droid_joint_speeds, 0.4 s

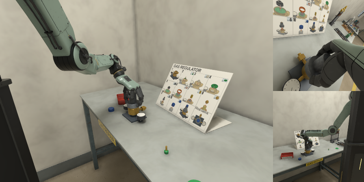R joints -76 23 62 -34 -99 109, 318 461 892, -1 0 -100, 82 -57 0, 67, tips 19 13 149, 31 99 150, 8 98 150, -14 50 70. Torso joints 833. Base. Camera 365 -385 1235, -3 95 -31, 100 1 -6

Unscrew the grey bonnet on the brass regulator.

[0.05, -0.50, 0.73, -0.02, 0.73, -1.36, 0.55, -0.004, -0.032, 0.017, 0.002, 0.018, 0.004, 0.000, 0.015, 0.006, 0.000, 0.004, -0.003, 0.000, 0.000, 0.000, 0.000]
